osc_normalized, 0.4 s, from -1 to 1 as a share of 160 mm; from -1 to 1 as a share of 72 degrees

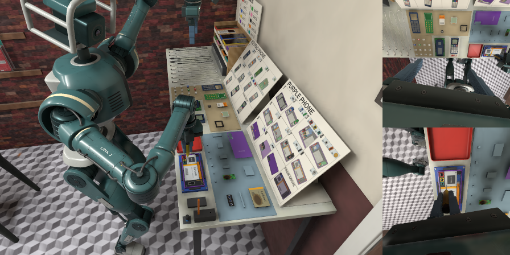R 389 -103 98, 0 0 -100, 92 39 0, 13. L 381 263 401, 0 0 -100, 0 -100 0, 110. Base. Camera 488 -760 776, -9 75 -65, 99 11 -2

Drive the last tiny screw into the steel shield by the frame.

[-0.002, -0.006, 0.001, -0.001, 0.001, 0.677, 1.00, 0.000, 0.000, 0.000, 0.000, 0.000, 0.000, -1.00, 0.000, 0.000, 0.000]
